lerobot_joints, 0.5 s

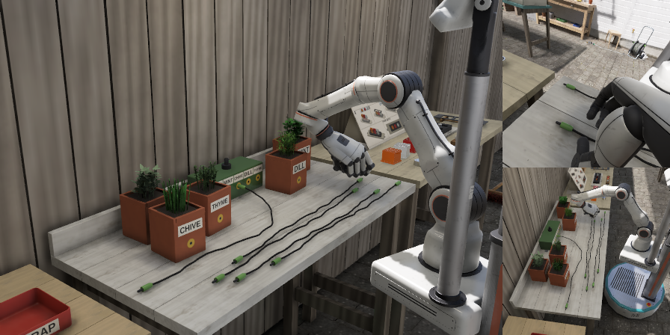R joints -4 33 83 -68 116 134, 599 -119 892, 16 -34 -93, -91 -42 0, 23, tips 23 35 155, 24 97 157, 9 62 105, -14 57 94, -30 56 84. Torso joints 410. Base. Camera -813 1206 1573, 80 -50 -33, -53 -85 0
{"j1.pos": -4.0, "j2.pos": 33.0, "j3.pos": 83.4, "j4.pos": -68.3, "j5.pos": 115.6, "j6.pos": 134.2, "grip.pos": 17, "thumb_x.pos": 23.2, "thumb_y.pos": 35.1, "thumb_z.pos": 154.6, "index_x.pos": 23.7, "index_y.pos": 97.0, "index_z.pos": 156.7, "middle_x.pos": 8.6, "middle_y.pos": 61.7, "middle_z.pos": 105.3, "ring_x.pos": -14.2, "ring_y.pos": 56.8, "ring_z.pos": 93.9, "little_x.pos": -30.5, "little_y.pos": 55.6, "little_z.pos": 84.4, "t1.pos": 409.8, "forward.pos": 0.0, "left.pos": 0.0, "turn_left.pos": 0.0}

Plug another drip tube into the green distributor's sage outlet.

{"j1.pos": -3.0, "j2.pos": 34.1, "j3.pos": 82.2, "j4.pos": -68.0, "j5.pos": 116.8, "j6.pos": 134.1, "grip.pos": 17, "thumb_x.pos": 23.2, "thumb_y.pos": 35.3, "thumb_z.pos": 154.5, "index_x.pos": 23.6, "index_y.pos": 97.1, "index_z.pos": 156.7, "middle_x.pos": 8.6, "middle_y.pos": 61.7, "middle_z.pos": 106.0, "ring_x.pos": -14.3, "ring_y.pos": 56.9, "ring_z.pos": 93.5, "little_x.pos": -30.2, "little_y.pos": 55.6, "little_z.pos": 84.4, "t1.pos": 409.8, "forward.pos": 0.0, "left.pos": 0.0, "turn_left.pos": 0.0}
